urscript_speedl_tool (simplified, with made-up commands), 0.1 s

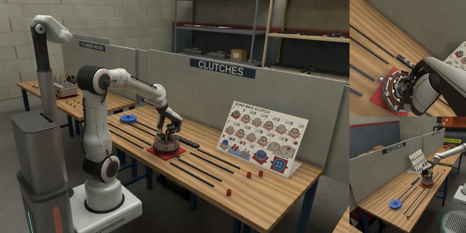R -35 665 1404, -10 99 -10, 70 14 70, 17, tips 24 40 155, 24 93 156, 9 62 100, -14 58 88, -31 57 80. Base. Camera 755, 1 36 93, 100 -2 0

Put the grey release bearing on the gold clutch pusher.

speedl(in_tool([0.000, -0.011, -0.057, -0.16, -0.01, 0.00]), a=5)
rq_move(225)
set_thumb([0.010, 0.007, 0.000])
set_index([0.000, 0.000, 0.000])
set_middle([0.000, 0.005, 0.013])
set_ring([0.001, -0.008, 0.023])
set_little([0.000, 0.000, 0.000])
set_base([0.000, 0.000, 0.00])
